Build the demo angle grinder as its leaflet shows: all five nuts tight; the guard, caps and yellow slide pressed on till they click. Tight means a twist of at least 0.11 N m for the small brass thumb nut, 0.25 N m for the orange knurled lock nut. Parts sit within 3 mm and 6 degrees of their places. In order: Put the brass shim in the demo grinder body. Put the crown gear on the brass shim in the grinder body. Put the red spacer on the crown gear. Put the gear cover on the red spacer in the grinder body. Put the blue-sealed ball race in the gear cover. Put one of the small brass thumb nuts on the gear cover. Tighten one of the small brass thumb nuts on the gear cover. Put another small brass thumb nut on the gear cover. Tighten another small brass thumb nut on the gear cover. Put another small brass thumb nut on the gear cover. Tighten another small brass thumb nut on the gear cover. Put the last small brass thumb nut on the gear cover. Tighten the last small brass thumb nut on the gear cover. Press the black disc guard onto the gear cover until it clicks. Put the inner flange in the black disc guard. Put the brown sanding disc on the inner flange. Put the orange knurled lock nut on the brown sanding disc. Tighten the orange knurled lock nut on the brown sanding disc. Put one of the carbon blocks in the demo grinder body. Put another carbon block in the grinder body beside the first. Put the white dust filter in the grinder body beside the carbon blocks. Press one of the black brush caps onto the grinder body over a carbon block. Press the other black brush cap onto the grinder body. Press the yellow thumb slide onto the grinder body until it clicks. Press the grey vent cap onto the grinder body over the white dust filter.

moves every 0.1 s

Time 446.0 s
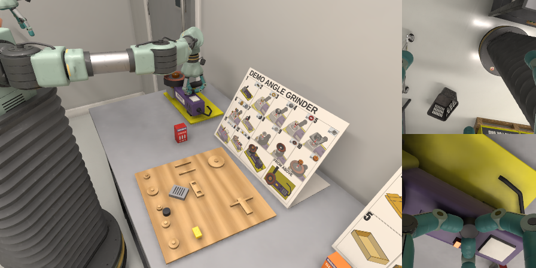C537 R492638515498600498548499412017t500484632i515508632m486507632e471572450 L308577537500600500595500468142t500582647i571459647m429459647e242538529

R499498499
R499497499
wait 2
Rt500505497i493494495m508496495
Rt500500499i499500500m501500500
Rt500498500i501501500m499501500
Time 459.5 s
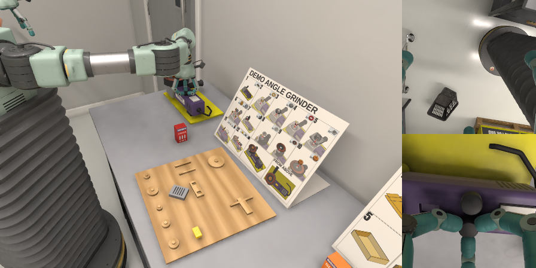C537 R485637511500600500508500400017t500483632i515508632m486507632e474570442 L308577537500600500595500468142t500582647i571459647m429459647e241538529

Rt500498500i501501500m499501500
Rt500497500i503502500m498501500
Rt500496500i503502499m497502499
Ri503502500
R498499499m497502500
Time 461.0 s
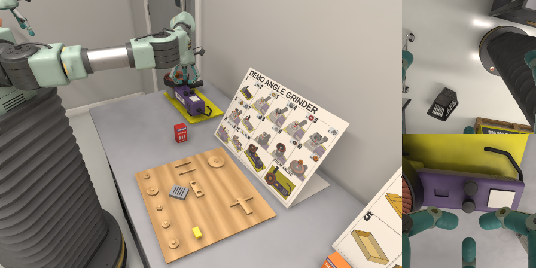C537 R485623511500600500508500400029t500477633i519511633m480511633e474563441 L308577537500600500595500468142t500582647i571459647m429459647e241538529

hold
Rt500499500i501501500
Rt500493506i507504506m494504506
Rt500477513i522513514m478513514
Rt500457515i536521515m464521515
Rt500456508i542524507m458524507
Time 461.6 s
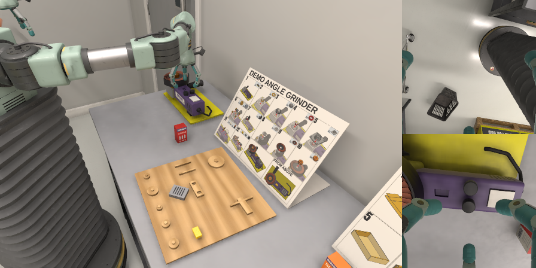C537 R485623511500600500508500400093t500445649i547527649m453527648e474563441 L308577537500600500595500468142t500582647i571459647m429459647e241538529

Rt500465500i528516501m472516501
Rt500481497i517510497m483510497
hold
Ri504502499m496502499
hold
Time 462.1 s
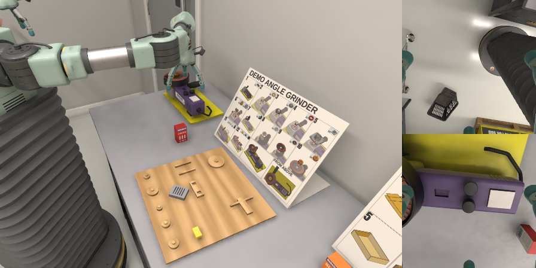C537 R485623511500600500508500400142t500418646i571541646m429541646e474563441 L308577537500600500595500468142t500582647i571459647m429459647e241538529

hold
R499495488500506500500t500507500i495497500m505497500
R501492475500512500500t500513500i489494500m511494500
R502492463500518500500t500512500i490494500m510494500
R503495458500520500500t500509500i490495500m510494500
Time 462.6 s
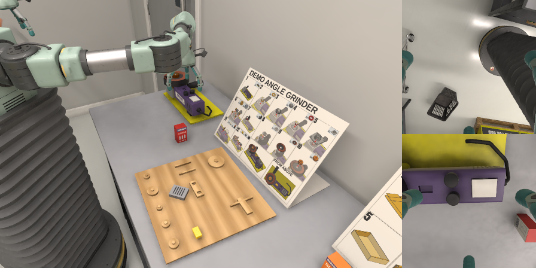C537 R486621502500600500492500400123t500431647i560535647m440535647e476563434 L308577537500600500595500468142t500582647i571459647m429459647e241538529

R502498456500521500500t500506500i490494500m510494500
R502499456500521500500t500505500i490494500m510494500
R502499456500521500500t500505500i490494500m510494500
R503500456500521500500t500506500i490494500m510494500
R503501456499521500500t500507500i490494500m510494500
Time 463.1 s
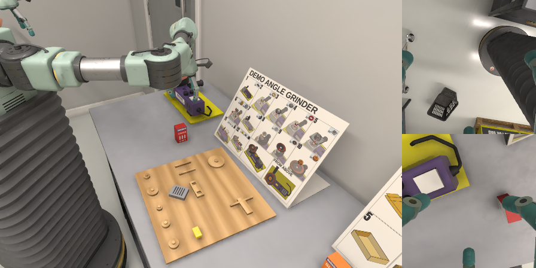C537 R488622482500600500458501409094t500440647i545526647m455526647e477565413 L308577537500600500595500468142t500582647i571459647m429459647e241538529

R503501456499521500500t500508500i490494500m510494500
R502501456500521500500t500509500i490494500m510494500
R502501456500521500500t500509500i489494500m511494500
R502502456500521500500t500509500i489494500m511494500
R502502457500521500500t500511500i489494500m511494500
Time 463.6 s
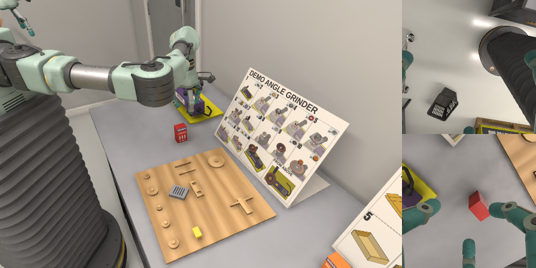C537 R490623461501600500430501429061t500454647i530517647m470517647e474566394 L308577537500600500595500468142t500582647i571459647m429459647e241538529

R503502456500521500500t500512500i490495500m510495500
R503502456500521500500t500512500i495497500m505497500
R502502456500521500500t500513500i497498500m503498500e486505467 Le501501501
R502503457500521501500t500504499i498498499m502499499
R502503457500521501500t500505498i491495497m509495497
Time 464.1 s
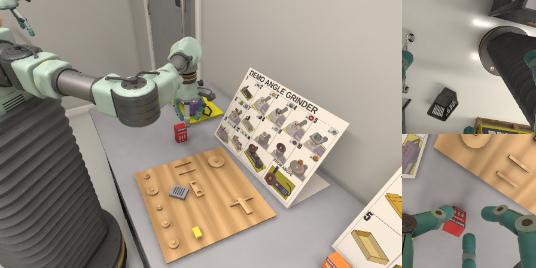C537 R491625443500600500411500454039t500470647i523513647m477513647e467568376 L308577537500600500595500468142t500582647i571459647m429459647e242539529

R503504456499521500500t500504500i499500500m501500500
R502504456499521500500t500505499i495497498m505497498
R502504456500521500500t500511497i489493495m511493495e480506472
R502504457500521500500t500499500i501501500m499501500e479507472
R503504457500521500500t500499502i506504503m494504503e480507476
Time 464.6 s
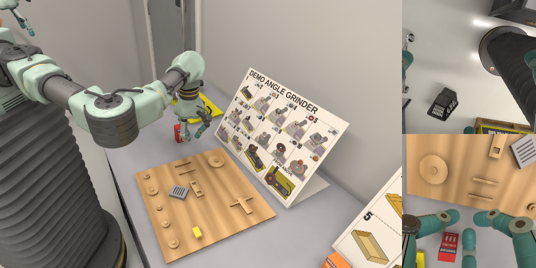C537 R493627421500600500400500490023t500476645i515509644m485509644e457570362 L308577537500600500595500468142t500582647i571459647m429459647e242539530

R503505456499521500500e479505476
R503504456500521500500i505503502e479506478
R502505457500521499500i502501500
R502505457500521499500m499500500
R502506457500521500500
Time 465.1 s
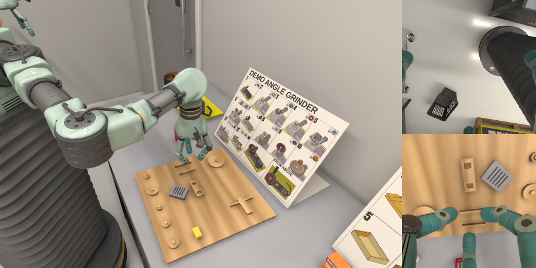C537 R495630402500600500402500521034t500475647i522513647m479513647e447573351 L308577537500600500595500468142t500582647i571459647m429459647e242539530

R503506457500521500500
R503506457500521500500e481509486
R502507457499521500500
R502508457499521500500
R502509457499521500500
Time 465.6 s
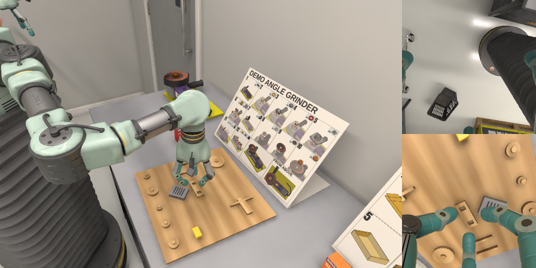C537 R497635380500600500417500556034t500475647i522513647m478513647e438576344 L308577537500600500595500468142t500582647i571459647m429459647e242539530

R502509457500521499500
R502510457500521499500
R503511458500521500500e489512495
R503513459500521500500
R502516462500521500500
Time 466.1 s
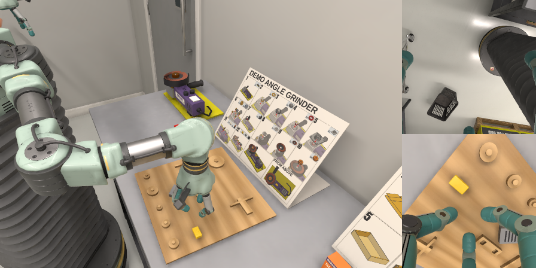C537 R499640362500600501438499579034t500475647i522513647m478513647e432580341 L308577537500600500595500468142t500582647i571459647m429459647e242539530

R501517466499519500500
R501517475499516500500
R500515485500512499500
R500510493
hold
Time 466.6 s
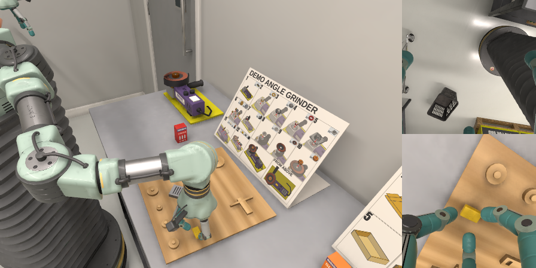C537 R500648352500600501459500591034t500475647i522513647m478513647e430585341 L308577537500600500595500468142t500582647i571459647m429459647e242539530

R499499499
R499498499499500500500
hold
R499499500
R498503500
